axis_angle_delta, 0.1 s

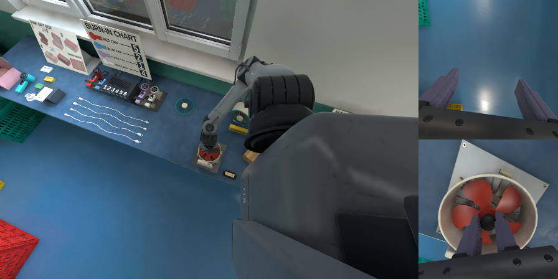R 183 -347 76, 0 0 -100, -95 -32 0, 25. L 327 359 198, 13 -2 -99, -44 -90 -4, 94. Base. Head -86 69. Camera 164 -56 1016, 3 -36 -93, -100 -7 0

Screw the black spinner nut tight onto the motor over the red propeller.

right position: 0.0 0.0 0.0; rotation: 0.00 0.00 -1.00 12.0; gripper: 0.0
base: 0.0 0.0 0.0
